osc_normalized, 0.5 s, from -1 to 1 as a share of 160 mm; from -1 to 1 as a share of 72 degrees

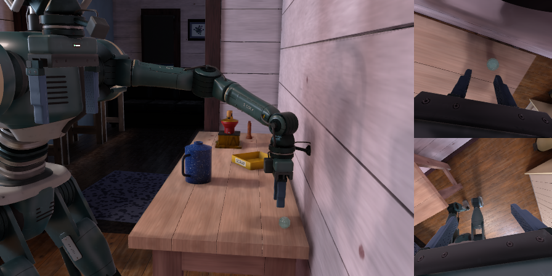R 331 -252 364, 0 0 -100, 0 -100 0, 110. L 591 254 73, -1 0 -100, 34 -94 0, 47. Base. Camera 790 -777 460, -36 91 -21, 93 37 1

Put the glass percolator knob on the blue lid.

[0.000, 0.000, 0.000, 0.000, 0.000, 0.000, -1.00, 0.126, -0.097, -0.050, -0.003, -0.004, -0.012, 0.15, 0.000, 0.000, 0.000]
